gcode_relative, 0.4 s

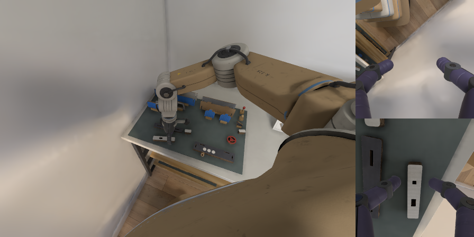R 407 -199 47, 0 0 -100, -81 59 0, 38, tips 0 -28 146, 0 27 147. L 179 298 503, 0 1 -100, 4 100 1, 60, tips 0 39 146, 0 -38 146. Base. Head -31 52. Camera 81 -39 647, 53 -32 -78, -52 -85 0

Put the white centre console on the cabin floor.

T1 G91 G1 X-0.1 Y0.4 Z-15.8 A0.0 B0.0 C0.0 S38.3
T2 G91 G1 X0.0 Y0.0 Z0.0 A0.0 B0.0 C0.0 S60.2
